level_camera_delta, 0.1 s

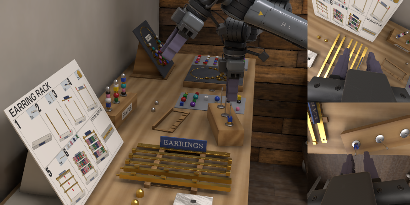R 247 502 1355, 0 100 -1, 1 1 100, 23. L 41 328 1214, -57 82 -3, -5 -1 100, 40. Base. Camera 655, 0 36 93, 100 -1 0

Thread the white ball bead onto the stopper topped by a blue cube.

R506490547501504500507 L500500501 B500500500
